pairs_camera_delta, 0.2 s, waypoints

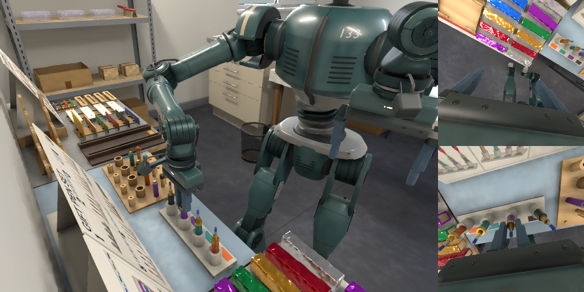R -90 147 702, -2 86 50, -62 -41 67, 19. L 254 28 465, -2 86 51, -80 -32 51, 110. Base. Camera 1355, 2 -86 -51

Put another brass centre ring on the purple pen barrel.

R: position x=+0 y=+0 z=+1 rotation rx=+0.0 ry=+0.1 rz=+0.0 grip=+12 | base forward=+0 left=+0 turn_left=+0.0
